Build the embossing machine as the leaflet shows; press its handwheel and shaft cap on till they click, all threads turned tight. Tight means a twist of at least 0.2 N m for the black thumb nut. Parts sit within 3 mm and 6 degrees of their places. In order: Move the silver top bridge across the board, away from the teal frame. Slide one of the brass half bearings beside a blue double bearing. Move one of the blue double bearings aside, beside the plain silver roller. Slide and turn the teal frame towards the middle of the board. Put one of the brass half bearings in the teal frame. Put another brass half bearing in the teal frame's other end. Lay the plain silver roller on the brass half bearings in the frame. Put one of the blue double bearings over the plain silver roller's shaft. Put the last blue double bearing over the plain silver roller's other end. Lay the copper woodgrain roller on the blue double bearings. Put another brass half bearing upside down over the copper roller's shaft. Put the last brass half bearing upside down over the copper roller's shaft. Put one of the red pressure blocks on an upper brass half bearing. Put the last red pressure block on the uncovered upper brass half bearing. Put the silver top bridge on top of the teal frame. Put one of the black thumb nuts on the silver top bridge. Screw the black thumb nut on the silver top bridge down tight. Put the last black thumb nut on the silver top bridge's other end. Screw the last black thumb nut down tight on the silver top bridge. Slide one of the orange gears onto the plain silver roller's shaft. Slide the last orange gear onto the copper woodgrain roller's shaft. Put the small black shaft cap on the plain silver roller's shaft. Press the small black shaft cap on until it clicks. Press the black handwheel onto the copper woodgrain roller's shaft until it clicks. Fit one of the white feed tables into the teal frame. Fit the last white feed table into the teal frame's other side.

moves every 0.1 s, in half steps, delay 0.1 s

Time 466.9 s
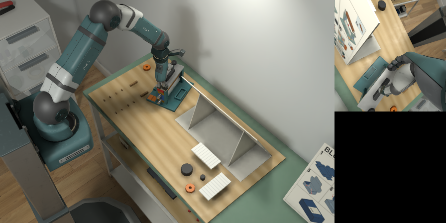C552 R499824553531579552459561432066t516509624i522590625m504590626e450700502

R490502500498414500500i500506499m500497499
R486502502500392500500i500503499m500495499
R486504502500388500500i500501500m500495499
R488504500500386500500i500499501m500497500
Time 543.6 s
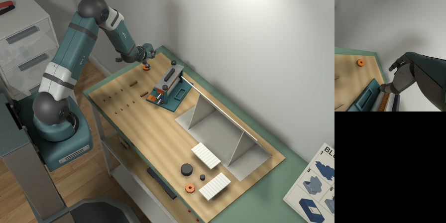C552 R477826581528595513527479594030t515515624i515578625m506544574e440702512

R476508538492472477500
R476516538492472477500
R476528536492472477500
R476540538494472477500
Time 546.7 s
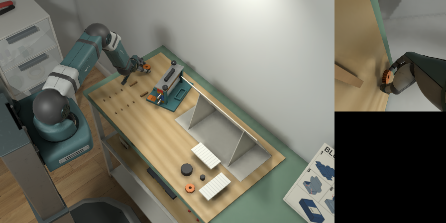C552 R469864608565571527461500592029t515516624i515577625m506544574e434745531

Rt500504500i500495500
Rt500504500i500495500
Ri501494500
Rt501504500i501494500
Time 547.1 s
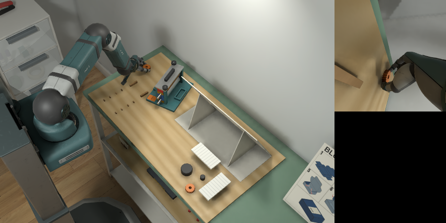C552 R468864608565571527461500592022t514522624i515573626m506543574e434745531

R502502500500500500500t501504500i501493500
Rt500501500i500492499
R502502498t501502500i501494499
Rt501507499i501491498m500500498
Rt502511497i502488497m500500497
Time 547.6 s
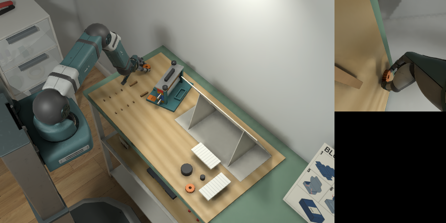C552 R468864608565570527461500592019t514523625i515571626m506543574e434745531

Rm500500497
Rt502512497i502488497m500500497
Rm500500497
Rt501511498m500500497
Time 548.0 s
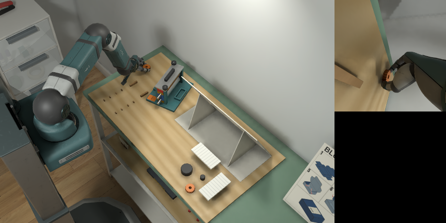C552 R469864608566570527461500592018t515524624i515570626m506544570e434745531

hold
R500496498m500500497
R500484498500502502500
R501472494501504504500t501509498i501490498m500500497
R499466484501508508500t501506499i501493499m500500497
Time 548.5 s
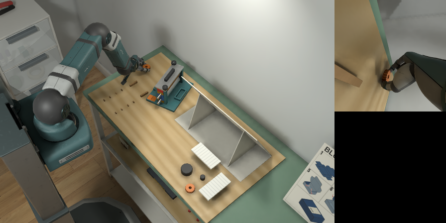C552 R468863608565571527462500592018t515524624i515570625m506544566e434744531

R497468472502512514500i500494499m500501499
R497474460505516519500m500501501
R498482452506520523500m500500502
R497486448506524525500
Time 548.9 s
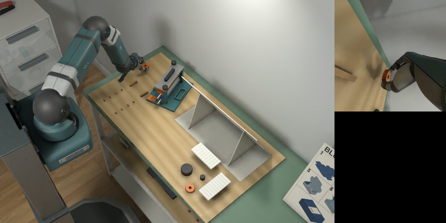C552 R468857602560576524470494595019t515523624i515570626m506544565e434735529

R497486444507524527500t500506499
R497486444505524528500m500500501
R499488445505526528500
R499488443507526527500
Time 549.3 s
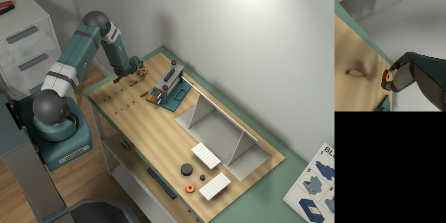C552 R466854591548586518488486598019t515523624i515570626m506544566e436727527

R499488443508526525500
R499488443506526525500
R499488445506526525500
R499488445506526525500
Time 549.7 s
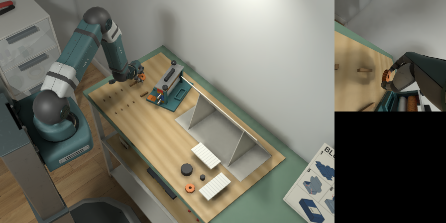C552 R465852579534593515511480597019t515523624i515570626m506544567e438722524

R499492447508528525500
R502494451508528525500
R503496457508526523500
R504498463508526523500
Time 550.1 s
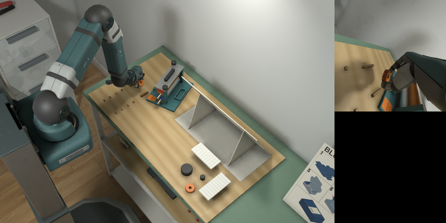C552 R464850568520597515534479592019t515523624i515570626m506544567e441717521

R504500465508528523500
R506500464508528523500
R506500464508528523500
R504500465508528523500
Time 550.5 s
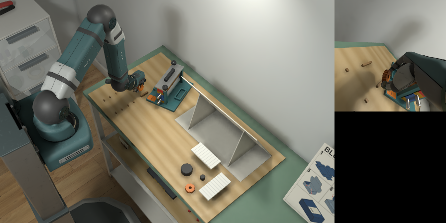C552 R464850561507598519554481582019t515523624i515570626m506544567e444716518

R504500465508528523500
R507500466510528521500
R507500468510528521500
R507502470510528521500
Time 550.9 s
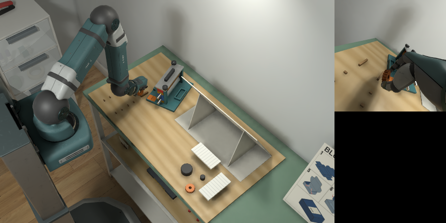C552 R464850554495597525573486567019t515523624i515570626m506544567e447715516

R507502470510530521500
R507502470510530521500
R508500472510530521500
R508500472510530521500
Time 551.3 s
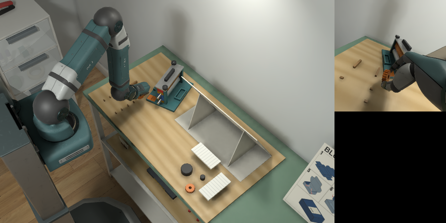C552 R465850548487593534587494549019t515523624i515570626m506544567e450715514

R508502472510530521500
R508502472509530519500
R508502474509528519500
R511504478509530519500t499506499i501494499
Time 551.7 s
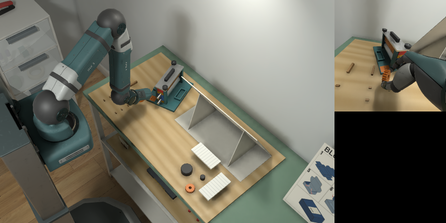C552 R466850543481588544595505530019t515523624i515570626m506544567e453716512

R515508479511530518500
R517508483511530518500
R520510487511530518500
R520510488511532518500
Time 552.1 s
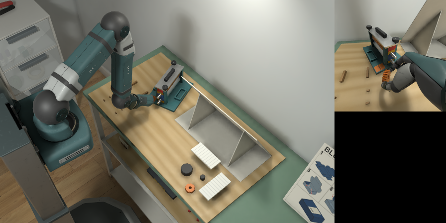C552 R469851539481581555598517509019t514523624i515570626m506544567e456717511

R520510488511532518500
R522510488511530518500
R522510488511530518500
R520510488511530518500
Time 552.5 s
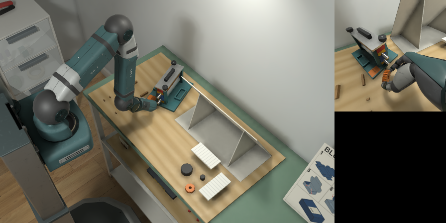C552 R473853537484573566595531489019t514523624i515570626m506544567e459720509

R520510488511530516500
R521510490511530516500
R521510490511530516500
R519510491509528517500
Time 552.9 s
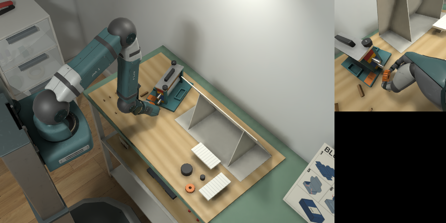C552 R477854536491565575585544472019t514523624i515570626m506544567e461722508

R517508493509526515500
R516506497508520511500
R514504502505514507500
R511502506t502506499
